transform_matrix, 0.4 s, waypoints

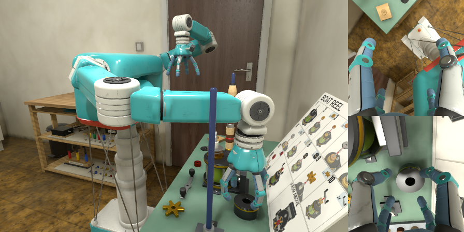R 571 -382 54, -1 -1 -100, 58 -82 0, 68, tips 0 -41 123, 40 0 123, 0 41 124, -40 0 123. L 275 84 307, 0 0 -100, 0 -100 0, 126, tips 0 73 123, 73 0 123, 0 -73 123, -73 0 123. Base. Camera 560 -841 372, -33 91 -27, 94 33 -2
right matrix: 0.817 0.576 -0.014 0.571 0.576 -0.817 -0.007 -0.382 -0.015 -0.002 -1.000 0.054; gripper: 0.068; thumb: 0.000 -0.041 0.123; index: 0.040 0.000 0.123; middle: 0.000 0.041 0.124; ring: -0.040 0.000 0.123
left matrix: 1.000 0.000 -0.002 0.275 0.000 -1.000 0.000 0.084 -0.002 0.000 -1.000 0.307; gripper: 0.126; thumb: 0.000 0.073 0.123; index: 0.073 0.000 0.123; middle: 0.000 -0.073 0.123; ring: -0.073 0.000 0.123
base: 0.000 0.000 0.000

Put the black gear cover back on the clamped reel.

right matrix: 0.817 0.576 -0.011 0.579 0.576 -0.817 -0.007 -0.382 -0.013 0.000 -1.000 0.042; thumb: 0.000 -0.040 0.124; index: 0.041 0.000 0.123; ring: -0.041 0.000 0.124
left matrix: 1.000 0.000 -0.001 0.275 0.000 -1.000 0.000 0.084 -0.001 0.000 -1.000 0.307
